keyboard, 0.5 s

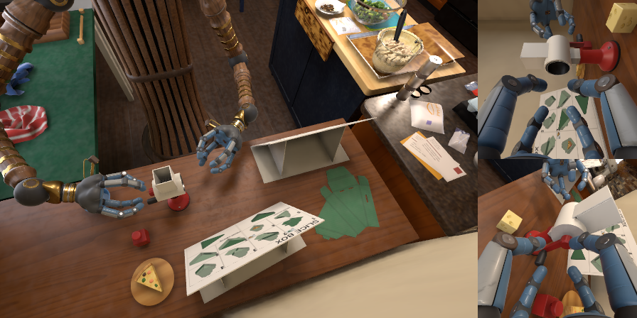R -323 773 263, 89 43 13, 21 -14 -97, 64, tips 0 -41 179, 41 0 179, 0 42 178, -42 0 179. L -91 766 388, -55 0 -84, -59 70 39, 57, tips 0 38 179, 38 0 179, 0 -38 179, -38 0 179. Base. Camera 927, 3 88 47, 100 -3 0

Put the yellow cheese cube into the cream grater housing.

R> a20 r30 w84 k13 q6 j17 L> d2 w1
